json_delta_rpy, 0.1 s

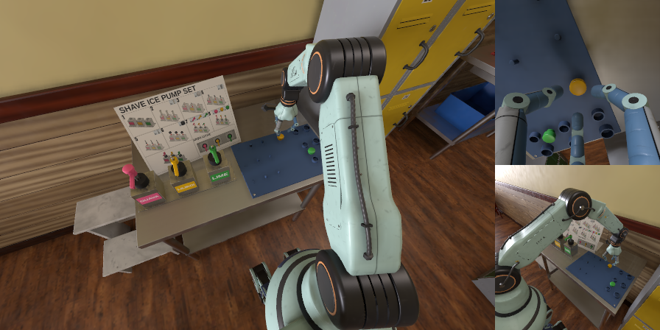R 552 -185 67, 0 0 -100, 55 -83 0, 45, tips 0 -31 146, 26 15 147, -26 15 147. Base. Head -21 57. Camera 38 184 703, 51 -20 -84, -36 -93 0

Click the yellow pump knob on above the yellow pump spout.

{"arm": {"position": {"x": -0.3, "y": -0.1, "z": -0.3}}}
